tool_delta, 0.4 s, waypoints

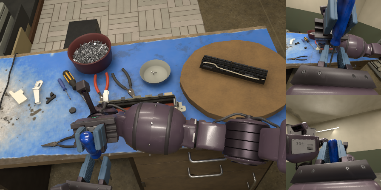R -161 483 254, 6 -72 -69, -100 0 -8, 24. L -162 566 239, 16 0 99, 99 0 -16, 27. Camera 801, -9 80 59, 99 11 0

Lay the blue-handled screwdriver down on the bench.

R505498497500500500476 L500500500500500500543
